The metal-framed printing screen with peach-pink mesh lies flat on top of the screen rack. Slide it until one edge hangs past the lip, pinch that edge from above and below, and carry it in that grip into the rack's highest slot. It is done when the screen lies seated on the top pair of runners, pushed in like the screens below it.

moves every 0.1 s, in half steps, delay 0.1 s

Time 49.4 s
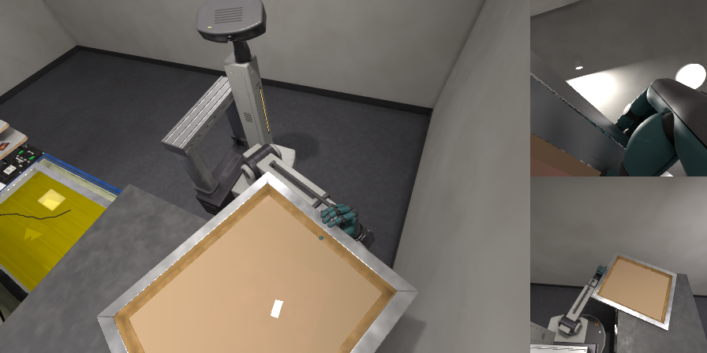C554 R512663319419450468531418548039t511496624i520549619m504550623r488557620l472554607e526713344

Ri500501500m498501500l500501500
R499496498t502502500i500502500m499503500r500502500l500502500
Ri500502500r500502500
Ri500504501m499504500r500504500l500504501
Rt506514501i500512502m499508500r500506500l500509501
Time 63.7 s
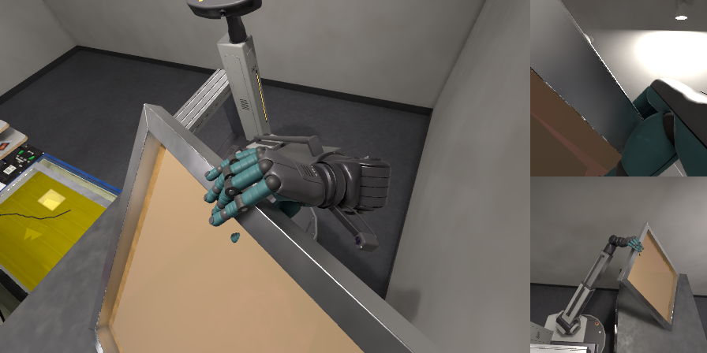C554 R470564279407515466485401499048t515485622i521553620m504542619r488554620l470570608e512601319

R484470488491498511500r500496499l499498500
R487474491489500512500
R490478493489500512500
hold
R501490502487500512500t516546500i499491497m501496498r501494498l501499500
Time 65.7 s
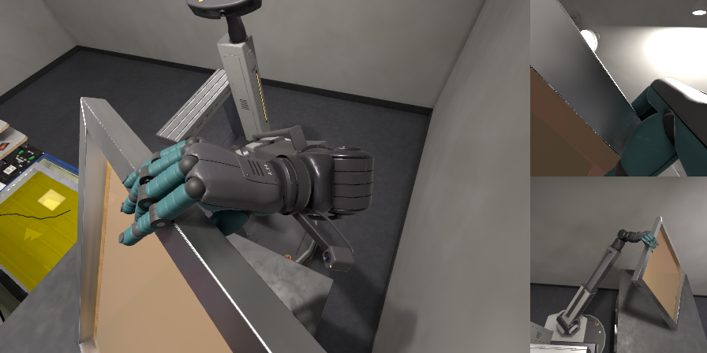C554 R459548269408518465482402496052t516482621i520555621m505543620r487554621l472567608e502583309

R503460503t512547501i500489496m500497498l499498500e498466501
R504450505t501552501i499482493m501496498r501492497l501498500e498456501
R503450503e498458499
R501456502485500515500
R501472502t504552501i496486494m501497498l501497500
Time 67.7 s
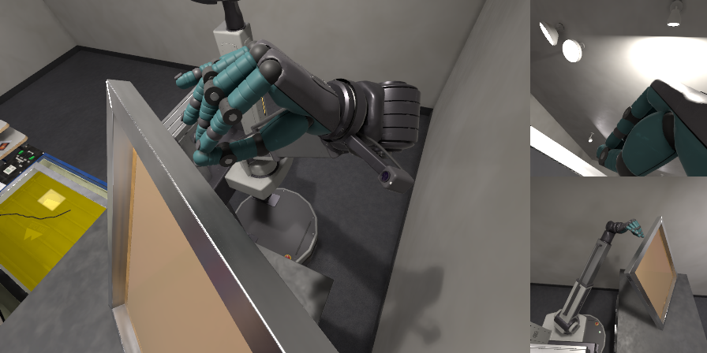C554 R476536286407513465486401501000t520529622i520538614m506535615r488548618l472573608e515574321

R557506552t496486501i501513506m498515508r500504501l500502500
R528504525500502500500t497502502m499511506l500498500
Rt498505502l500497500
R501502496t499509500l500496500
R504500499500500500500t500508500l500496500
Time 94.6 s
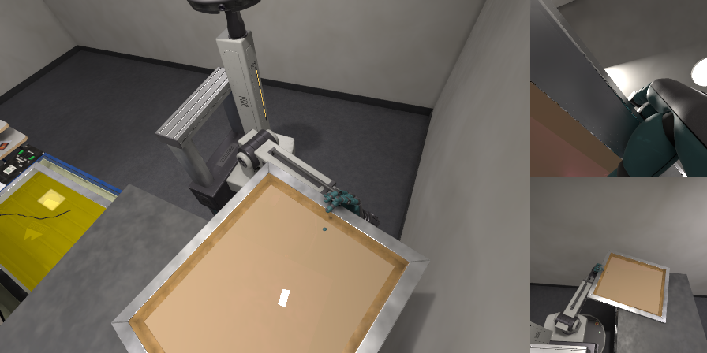C554 R515658324419457461525413543071t512491623i521600620m504554622r488575620l472577607e529703353

R502516501m500501500
R500506500t503504500i500502499m499514503r500509501l500507498
R500500500t502496498i500507497m499539502r500525499l499521493
R499498498499500502500t501492496i500512495m500548498r500527498l498528488
R501498498t501493496i500510495m500541494r500523496l500521489
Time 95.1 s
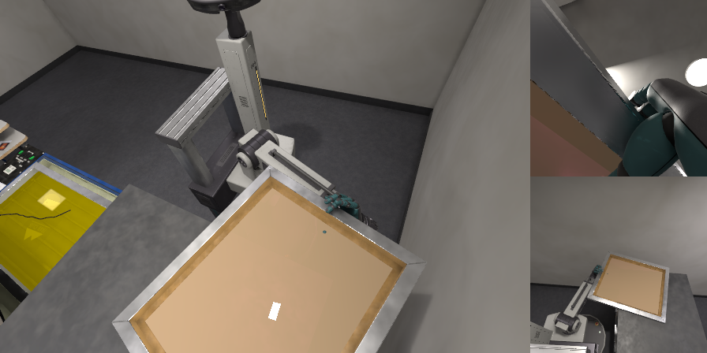C554 R515663325419455462526414545082t513489622i521603619m504571625r488586621l472586605e529707352

Rt502496497i500506497r500516496
Rr500509497l501504497
Rt501500500
Ri500500499m500501499
R499502498
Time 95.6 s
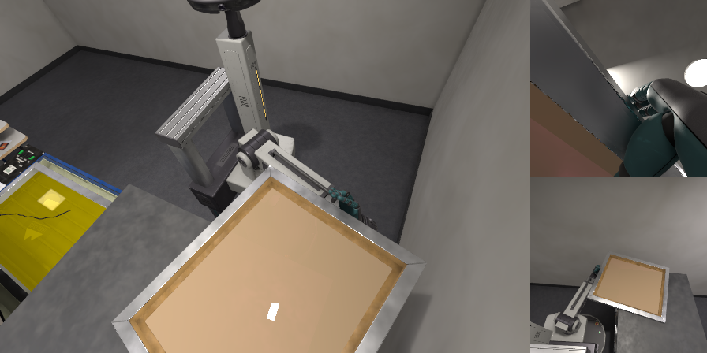C554 R515663324419454462527415545093t515483618i521613615m504611620r488612616l472608594e529708352

R497502497501498498500i500498500
R495502497
R497502497503500497500
R497502497
R498502499502500499500
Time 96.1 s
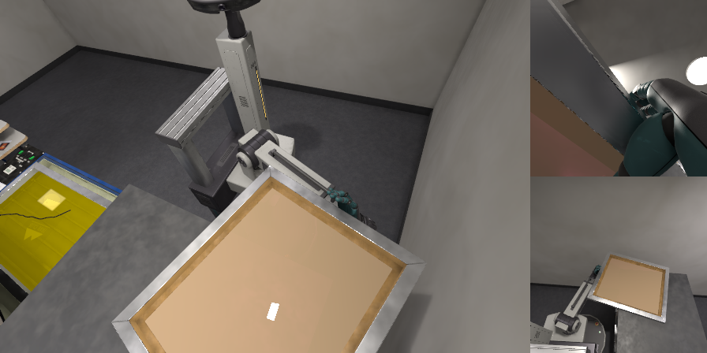C554 R514663324419456461525414544093t515483618i521611615m504612619r488612615l472608594e528707352

hold
hold
R501500498
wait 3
Rt500503502i500496502m500497502r500497502l500492505
Rt500505503i500495503m500496503r500495503l500491506
Ri500495503m500496503r500495503l500494504
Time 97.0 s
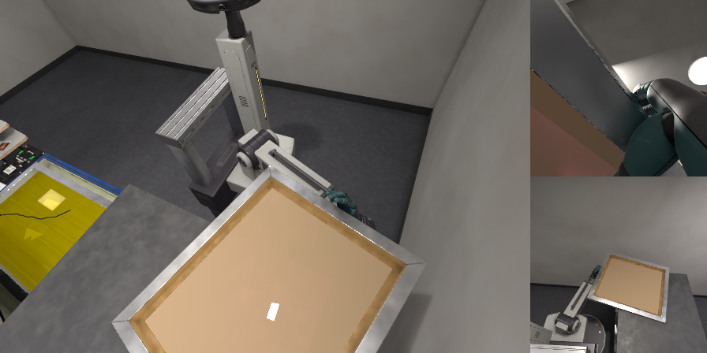C554 R513664324419457461525414544093t515484619i521610615m504611619r488612616l472606595e528708352

Ri500495502m500495502r500494502
Rt500504501i500495502m500494501r500494501l500499501
Rm500495501l500497502
Rt500503500r500495500
Rt500503500i500499500m500495500r500494500l500496502
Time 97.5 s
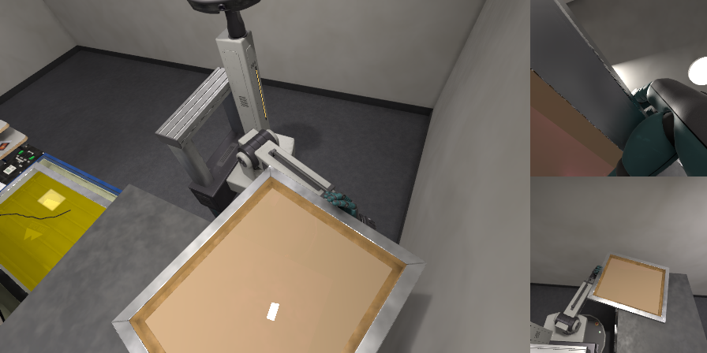C554 R513664324419457461525414544093t515490622i521602619m504603623r488602619l472599600e528708352

Rt500498500i500499501m500495500r500495500l500496502
Rm500495500r500495500
Rm500495500r500495500l501496502
Ri500499501m500495500r500495500l501496502
Ri500496501m500495500r500495500l500496502
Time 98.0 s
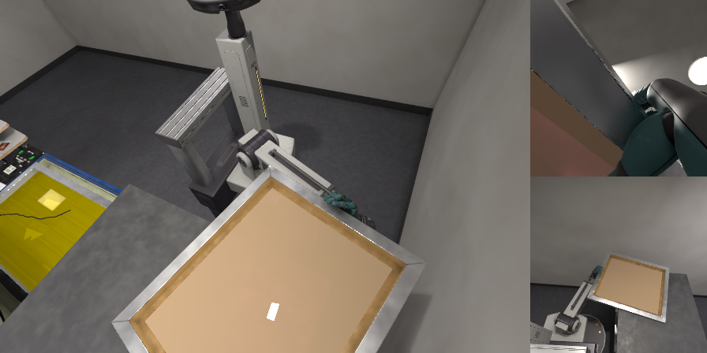C554 R513664324419457461525414544093t515489622i521601620m504596623r488594619l472593603e528708352

Ri500496501m500495500r500495500l500496501
Rm500495500r500495500l500496501
Ri500503499m500495500r500495500
Rm500495500r500495500l500501500
Rm500495500r500495500
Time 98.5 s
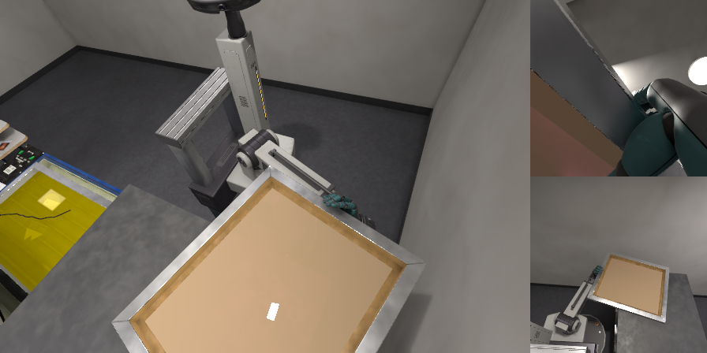C554 R513664324419457461525414544089t515489622i521597621m504588623r488586619l472587605e528708352

Rm500495500r500495500l500501500
Ri500502499m500495500r500495500l500497501
Ri501505499m500495500r500495500l500496501
Rm500495500r500495500l500496501
Ri500503499m500495500r500495500l500497501
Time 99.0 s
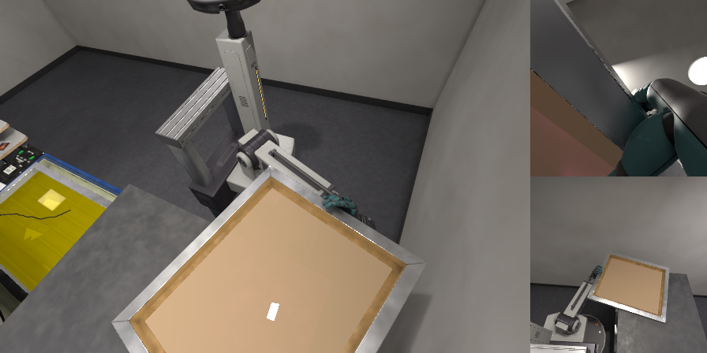C554 R513664324419457461525414544088t515489622i521602619m504580623r488579619l472586605e528708352

Rm500495500r500495500l500499500
Rm500495500r500495500l500498500
Rm500495500r500495500l500496501
Rm500495500r500495500l500497501
Rm500495500r500495500l500499500
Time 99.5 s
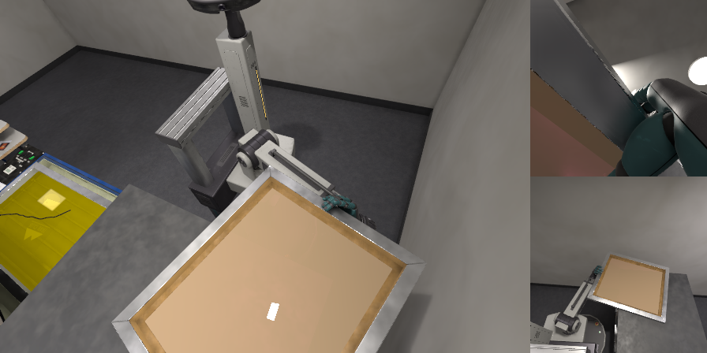C554 R513664324419457461525414544085t515489622i521605618m504572623r488571619l472581606e528708352

Rm500495500r500495500l500497500
Rm500495500r500495500l500495501
Rm500495500r500495500l500497501
Rm500495500r500495500l500496501
Rm500495500r500495500l500498500
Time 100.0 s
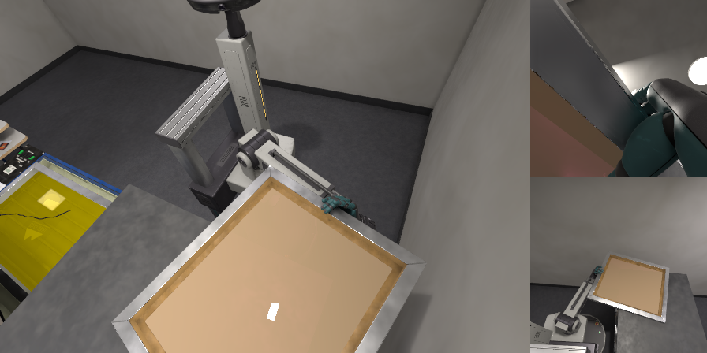C554 R513664324419457461525414544081t515488622i521605618m504565623r488563619l472576607e528708352

Rm500495500r500495500l500501500
Rm500495500r500495500
Rm500495500r500495500
Rm500495500r500495500
Rm500495500
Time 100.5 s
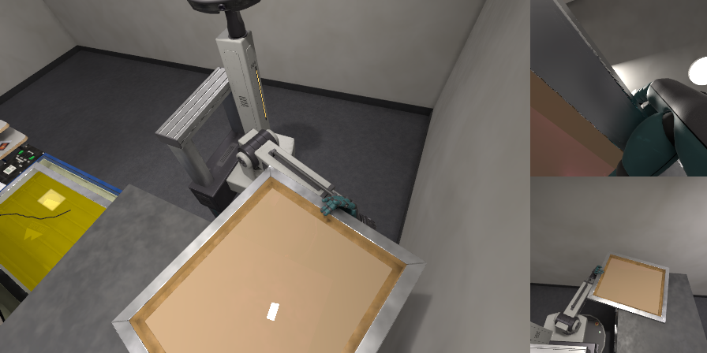C554 R513664324419457461525414544078t515488622i521605618m504557623r488555619l472577607e528707352

Rt500507501i500496501m500499499r499517501
Rt501520503i500489503m500497498r500522500l501498500
Rt501534502i500483504m500494496
Rt502542499i500481504m501492496
Rl500499500
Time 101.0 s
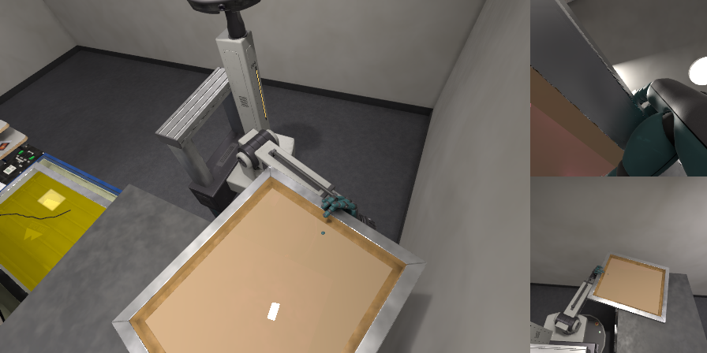C554 R513664324419457461525413543062t515495623i521595621m504550621r488572620l473577607e528708352

Rt503541494i500489501m501493498r500498500l500492501
Rt504549488i499482499m500490498r500494500l501490501
Rt505547488r500491500
Rr500489500l502497500
Ri500497500m500489494r500490500l503490501
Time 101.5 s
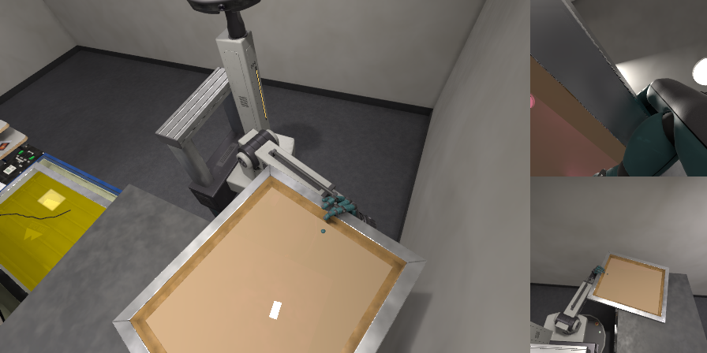C554 R513664324418459460524412541042t513501624i520569623m506546622r488568620l471580607e528707353

Rm500488493l503488501
R500490500493500504500
R499480498495500504500l503497500
R498466499494498502500m501488493l504490501
R497456497496498499500m501487492l504488501
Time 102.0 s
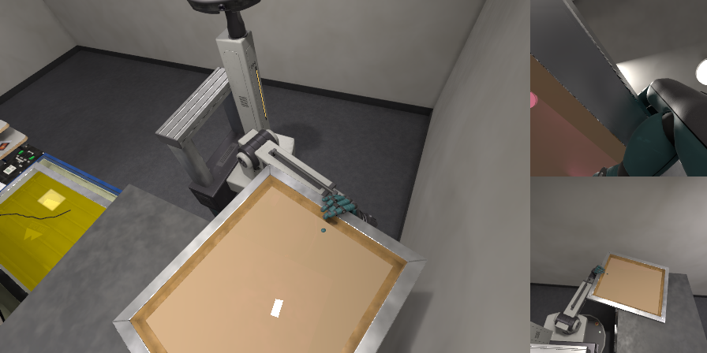C554 R513663324417461459523411539039t513502624i520566623m504546622r488558620l471579607e529706354

R494440495498500499500r500496498l503496501
R494428493498500499500
R491418492499500498500
R488408489501500498500
R485402485501500498500
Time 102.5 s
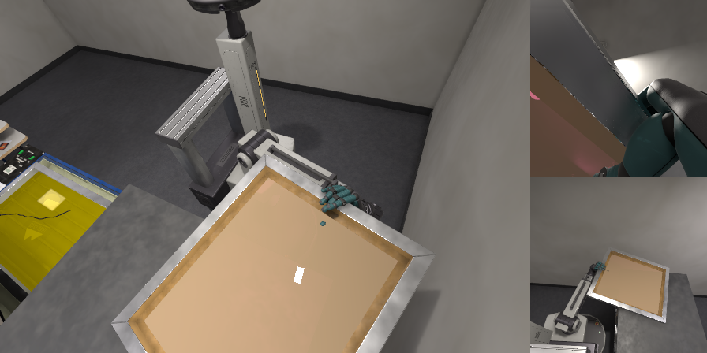C554 R512648322415470457516407533040t513502624i520566623m505546622r488557619l472582606e530691355

R482400482503500495500
R482402480503500495500m501486492r500498500l502495501
R479402479501500498500
R476404476501502498500
R475406472501502498500t507546488m502485491
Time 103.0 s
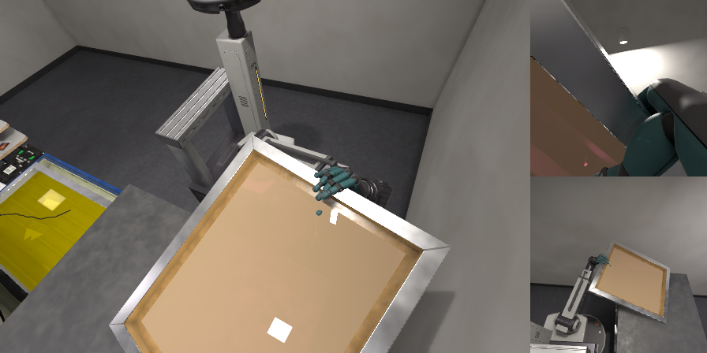C554 R507623317413486453505402521040t512501624i520566623m505547622r488557619l472582606e531665355

R475408470501502498500
R470408469501502498500
R468410468501502498500t508546488m502484490r500499500
R467412464501500498500
R466414462499500498500
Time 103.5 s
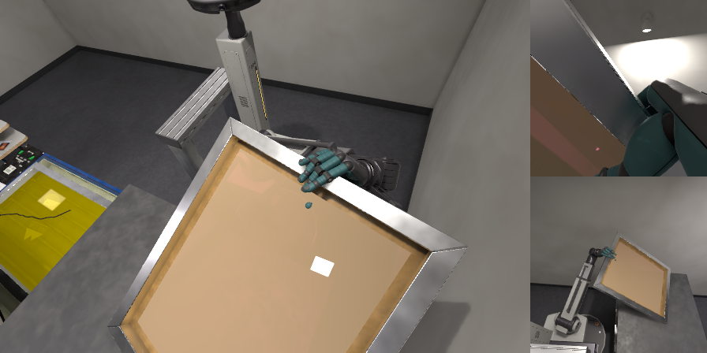C554 R499600308412503453493401507040t512501624i520566623m504547622r487557619l472582606e529639350

R463416459500502500500
R463416457500502500500
R460418455500502500500t509546488i500501500m502483489r500499500l502494501
R463424457498502501500
R466434460496502501500
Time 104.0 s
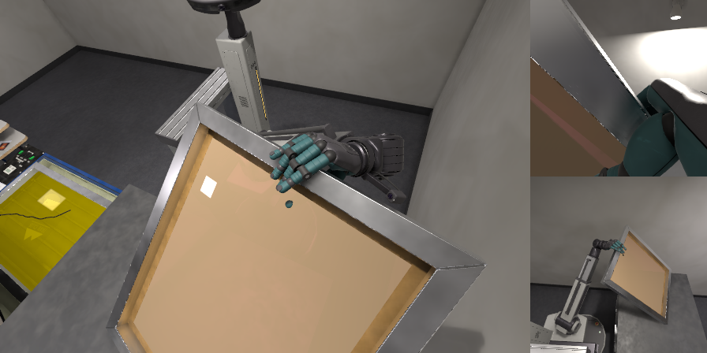C554 R489580297413518454482402495041t512501624i520566623m504546622r487558620l472582606e524613341

R469442465495502504500i500499500r500500499l501494501
R475452472493502506500
R481462476491502507500
R487472483490500509500t509547488r501496499
R491480490m502482488
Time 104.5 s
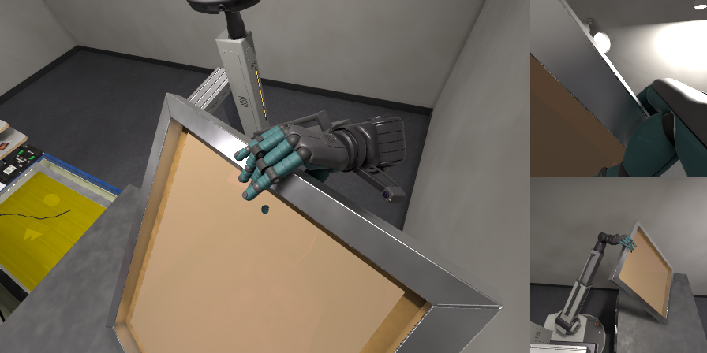C554 R481568288415528456475404488041t513500624i520567623m504546622r487558619l472580607e519597333

R498488499489502512500
R502492501
Rm502482488r499500500
hold
R504490501
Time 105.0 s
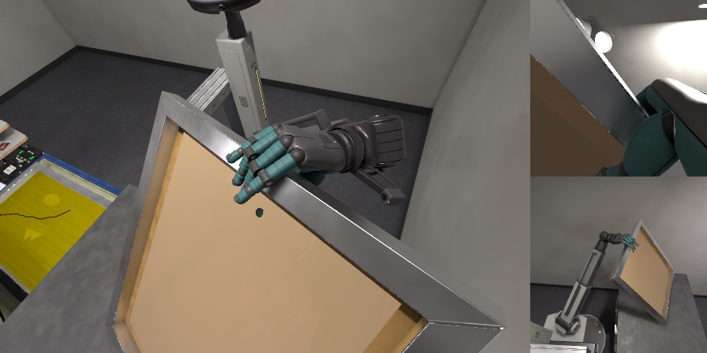C554 R480566286415528456475404487042t513500624i520567623m504546622r488556619l472579607e518595331

R510486499491502511500
R518478497m502481487
R524472495493504512500
R529466494492504517500
R536460494489506520500
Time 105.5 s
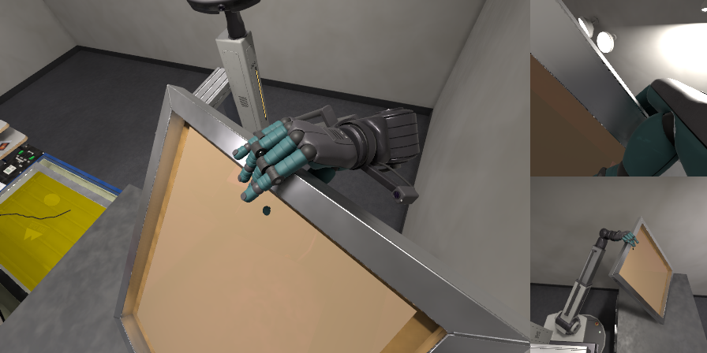C554 R483563285414529458475404485043t514499624i520568623m504546622r487556619l472578607e521592330

R543460498493506519500m502481486l501496501
R547462503496506516500
R542464509496504516500
R535470513494502516500t505552487m502481487
R526480518494502514500
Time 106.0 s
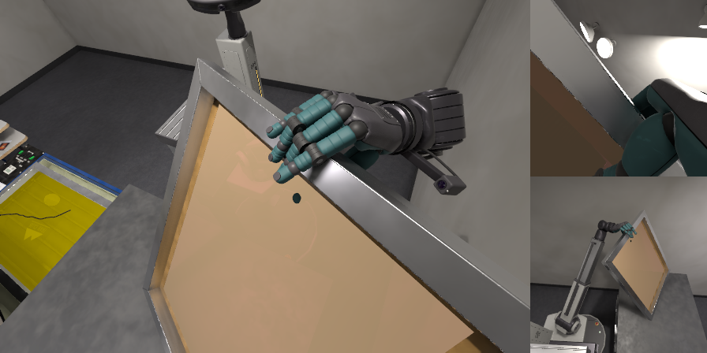C554 R494554285411528463478404482048t517496624i520570623m504546621r487555619l473575608e531584328

R518488518492502515500
R512492513t502553487i500495499
hold
hold
R501492502490500517500i500499500r501500500
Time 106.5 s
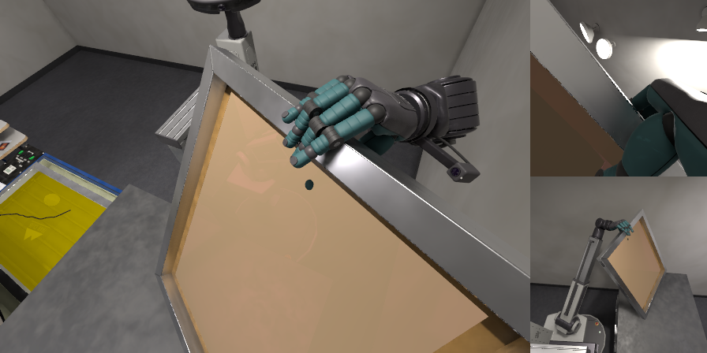C554 R497553288411528464478404481048t516495624i520568623m504546621r487556619l473575608e535582330

hold
R501494502490500517500t501554488
R501494502490500517500
Rt500554488i500496500r500499500
hold
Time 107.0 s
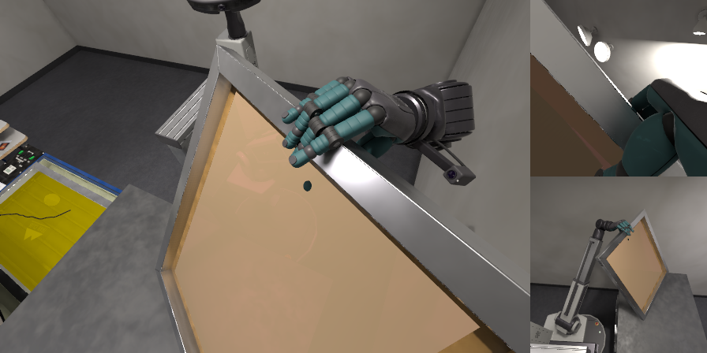C554 R497553288411525463480404482049t517495624i520571623m504547621r488556619l473575608e534583330

hold
Rt500554488i500492499r499501500
R502492506
R502490508492500517500
Ri500497500r500498499
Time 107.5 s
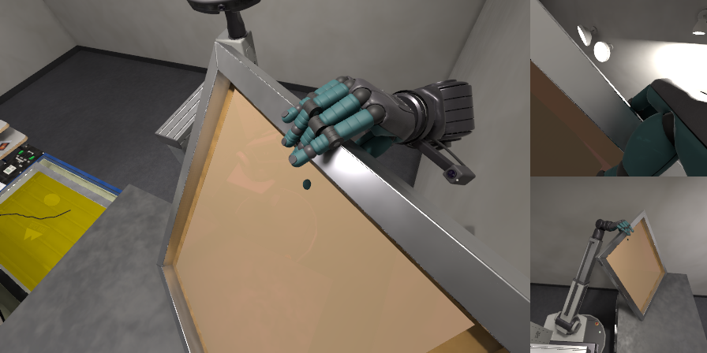C554 R497553288410525463480404482049t515494624i521569623m504547621r487557619l473575608e534583330

hold
hold
Rt500555488i500492499
R501494502
hold
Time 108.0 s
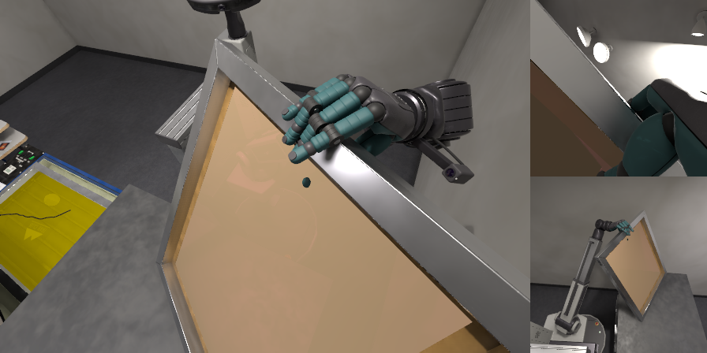C554 R497553289410525463481403482051t515493624i521571624m504547621r487556618l473575608e534583330

R502494501i500496499
R502494501
Ri500499500
hold
hold
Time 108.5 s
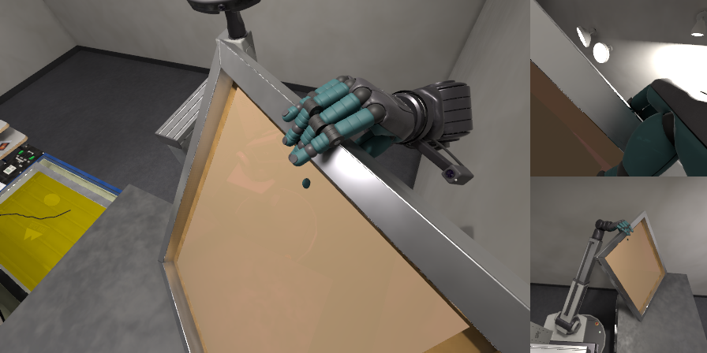C554 R497553288410524463481403482050t515494624i521569623m504547621r487556618l473575608e534584330

hold
Ri500496500r501500500
hold
hold
Rt500556487i499492499m502480487l499501500
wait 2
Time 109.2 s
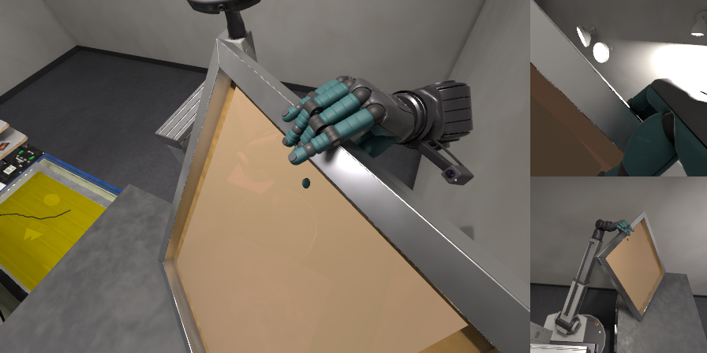C554 R497553288410524463481403482052t514493624i521573624m504547621r488556619l473575608e534584330

Ri500497500l500499500
hold
Rm502480487l500497500
Ri500491499r499500500l500496500
hold
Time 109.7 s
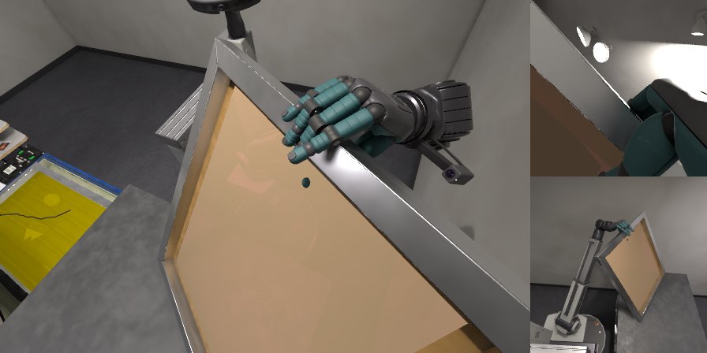C554 R497553288410524463481403482053t513493623i521574624m504547622r488557619l472573608e534584330

Rt503556488l500496500
R503494503i500497499r500499500l500496500
R506498505494502514500
R508504506493504512500
R513510509491506511500
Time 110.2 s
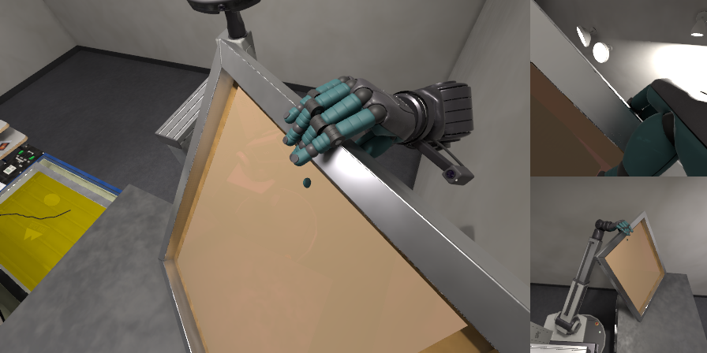C554 R498554289410524464481403482049t514494624i521568623m504547622r487557619l472571608e535584330

R516516512490508509500t501556487i500501501l501497500
R518524513491510507500
R519532515491514505500t503555487i500497500
R518534513491514505500i500492498
R518536512492514502500
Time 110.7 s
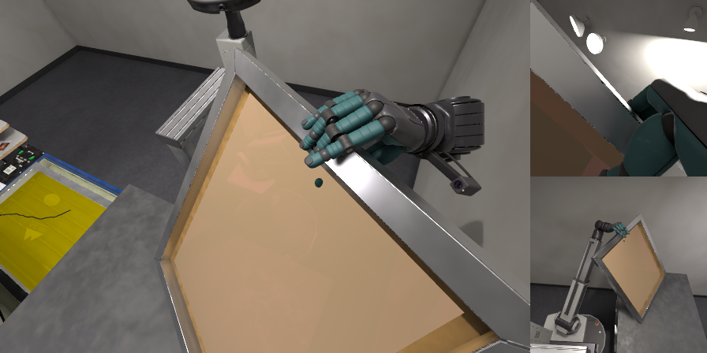C554 R502561292408525471478403487045t512498624i521569623m504548622r487557619l473572608e540590329

R515534510492512502500t505549488i500498500m503478485r501498499l500495500
R513528509492510502500t506547488i500502501r501497499l500494500
R509520508494510502500
R506514507494508502500
R503506503t508545489m503477484r500497499
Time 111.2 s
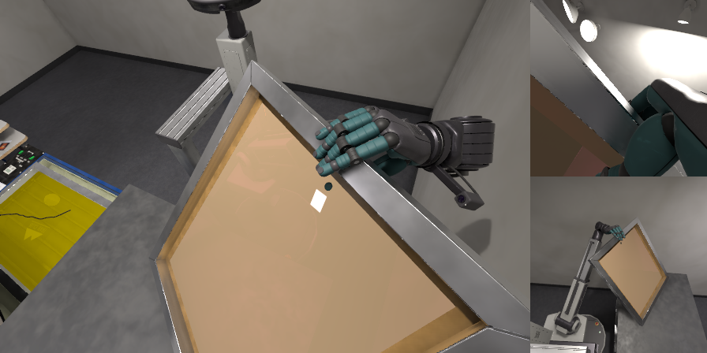C554 R505569295406527479474404491039t510503624i521566623m504548622r488557619l472571608e545596328

R500500500
hold
R500496500t509545488r500498500
hold
R502498499495498504500t509545488r500499500
R501500498495496504500r500502500
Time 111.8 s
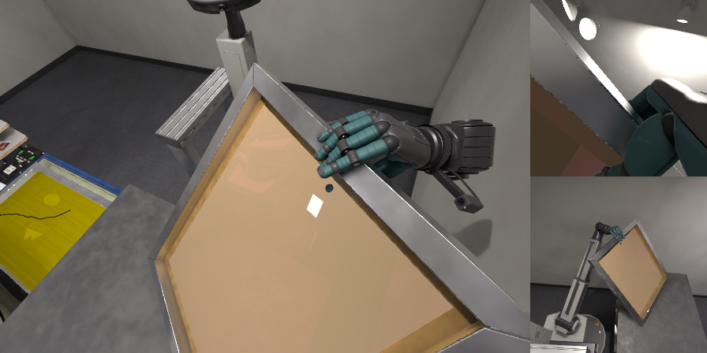C554 R506570295406527479474404492039t511503624i521566623m504548622r488556619l472571608e546598327

R503504497495494506500
R506510498494492508500t510544488r500500499l500495500
R508518500492490509500t510544488r500496499l499495500
R509524502492488509500
R509532504492486509500
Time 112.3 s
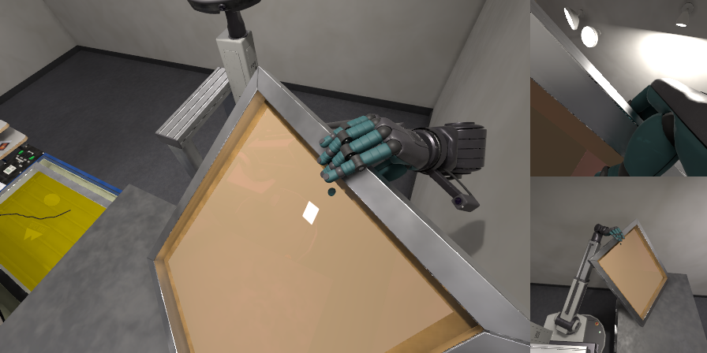C554 R507573295407524473478403491039t511503624i521566623m504548622r488557619l472570608e545602330

R512536505490484509500t511545488i500499500r500501500l500494500
R510540507490486509500
R509540508491486511500
R507544510488486510500t510544488m503477484r500499499l499497500
R505548511488484510500r500497499
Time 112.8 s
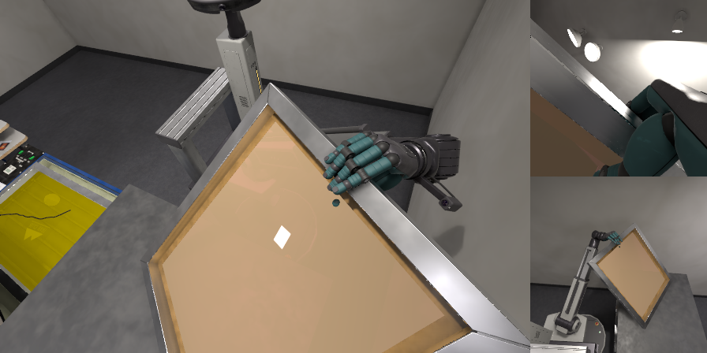C554 R510583296410517461485402492038t512504624i521567623m504547622r488556619l472567608e543615337

R503552512490484509500
R501554512490486509500
R499550511490488507500t510543488m503478484r500501500l500497500
R498542509491490507500
R497532505493492504500
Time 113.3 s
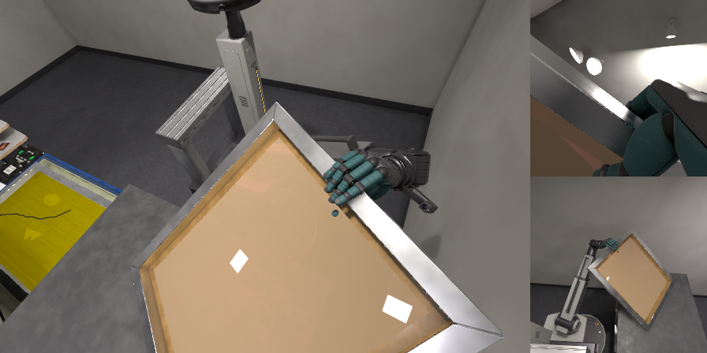C554 R511597299415510449491401495036t513506624i521566623m504546622r488554618l472566608e539631345

R497520503493494504500r500499500l500498500
R498510501
R498502501494498502500
hold
Rr500501501l500497500
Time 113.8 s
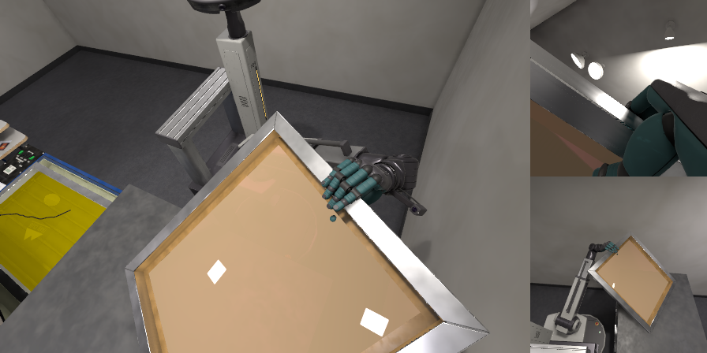C554 R511602300417508445493400496035t514506624i521566623m504546621r488554618l472565608e537637347

hold
R500488500i500501499r500502501l500496500
R500472500t508542488r500503501l500495500e510458499
R502456499e510440499
R504444501i500501500l501493499e512432499
R504442501e512432497
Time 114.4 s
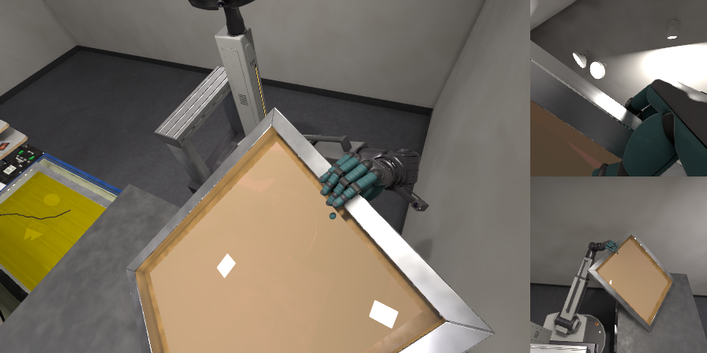C554 R510598299417510445492400494036t515505624i521566622m504545621r488557619l471566608e536632347

R502444501e509436495
R501450502t506543488r500499499l501497500e509442495
R502456501t505543488l500499500e509448493
R502466501t504543488r500499499l501497500e509458493
R502482501t503543488r500497499l502493499
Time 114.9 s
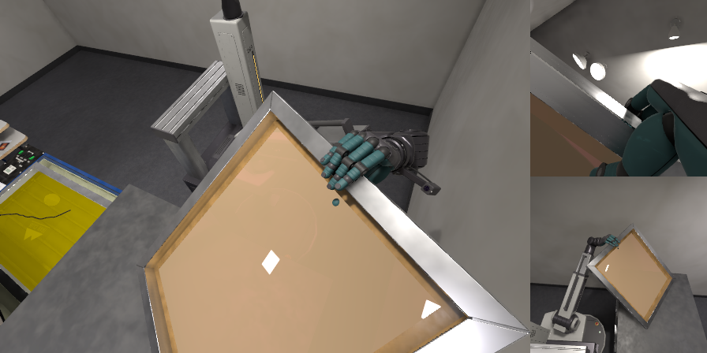C554 R510584299418511444491401494037t517505624i521567623m504546622r488556619l472566608e537618348

hold
hold
Rt501543488r500501500l500498500
hold
R501494504
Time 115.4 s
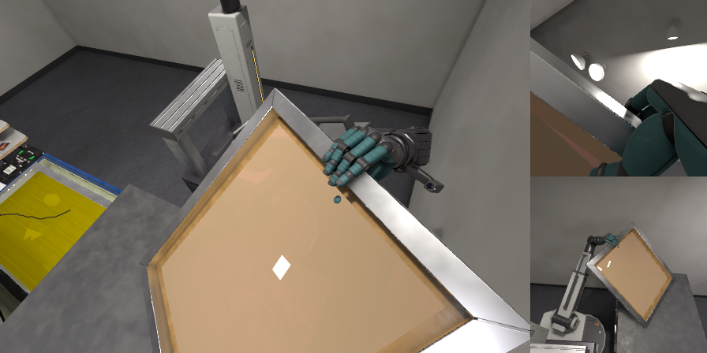C554 R511583299418511444491401494037t517505624i521567623m504547622r488554618l473564608e537617348

R501494512t501543488r500499500l502493499
R501494525
R501494539
R500496552489506505500t500543488m503477483r500501500l501498500
R498496565
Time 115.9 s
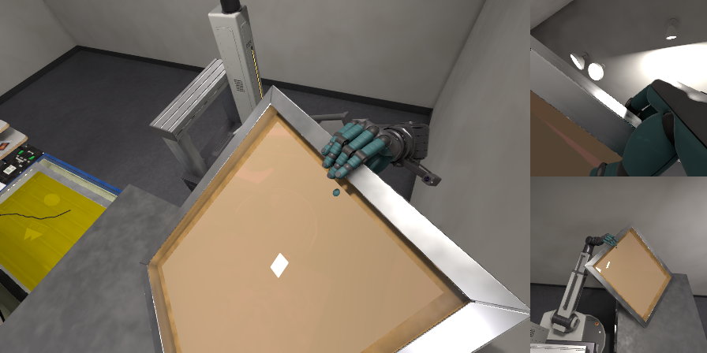C554 R511583304418511444491401494037t517505624i521567623m504547622r488554618l473563608e536617352

R497494576489508505500
R494494581488508508500t498543488r500499500l504491499
R492496579t497543488m503477483l504504500
R489496578490506509500
R487494577490508509500
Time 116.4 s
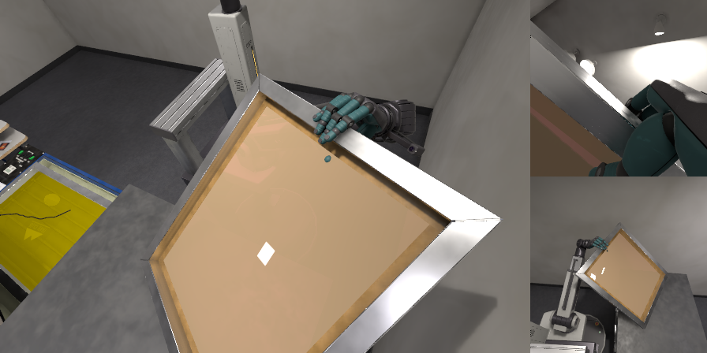C554 R509583324417510445490401497038t517505624i521567623m504548623r488554618l473568608e535618368

R486496568490508509500t496542488m503477483r501500500l501498500
R487496556t498543488m503477484r501498499l500496500
R489494541m503475483r501494498
R493494527
R497496511t501545488l500493500
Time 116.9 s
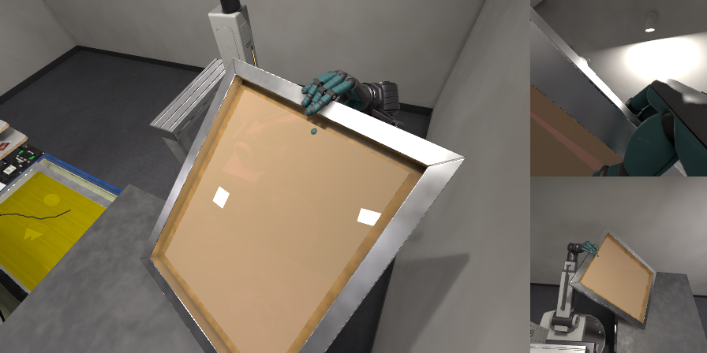C554 R506583340416510446490401498040t513504624i521567623m504551624r488560620l474574607e531620382

R499496502489506512500
R500494500
R502494499490506509500
Rt502546488r501492497l500493500
hold
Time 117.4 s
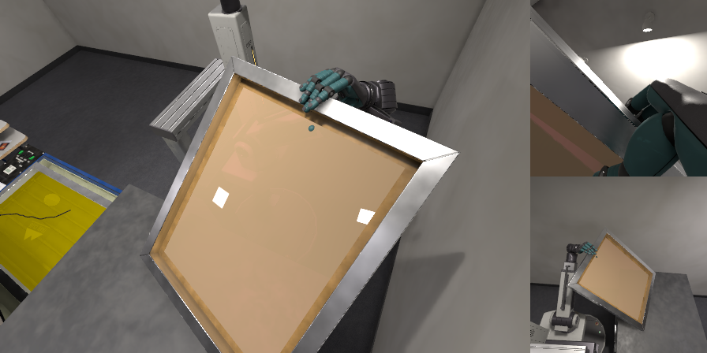C554 R505583342416509447490400499041t513503624i521567623m504551624r488559620l473573607e530620383

hold
hold
R499496498
Rt503546488r500493498l499494500
hold
